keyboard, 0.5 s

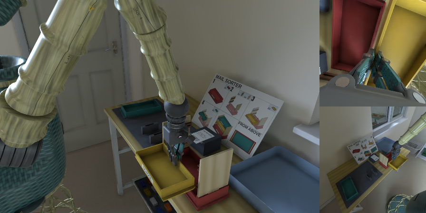R 53 596 730, 0 100 0, -90 0 -44, 5. Camera 1522, -1 45 89, 100 1 0

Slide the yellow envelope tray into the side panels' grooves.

> d22 w10 x5
